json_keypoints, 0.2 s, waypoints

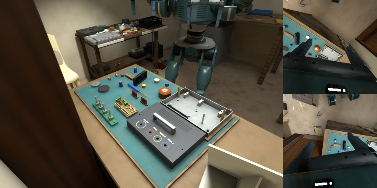R 357 -215 307, 0 0 -100, 0 100 0, 110. L 469 139 297, 0 0 -100, 0 100 0, 110. Base. Camera 1259 281 477, -69 -42 -58, -48 87 -6
{"right": {"points": [356.9, -214.8, 427.2, 357.0, -279.7, 307.1, 356.9, -149.7, 307.2]}, "left": {"points": [468.9, 139.0, 416.9, 469.0, 203.9, 296.8, 469.1, 73.9, 296.9]}, "base": [0.0, 0.0, 0.000]}

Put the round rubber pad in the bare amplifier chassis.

{"right": {"points": [356.9, -214.8, 427.1, 356.9, -279.8, 307.1, 356.9, -149.8, 307.2]}, "left": {"points": [468.9, 138.9, 416.9, 468.9, 203.9, 296.8, 468.9, 73.9, 296.9]}, "base": [2.4, 0.0, -0.012]}
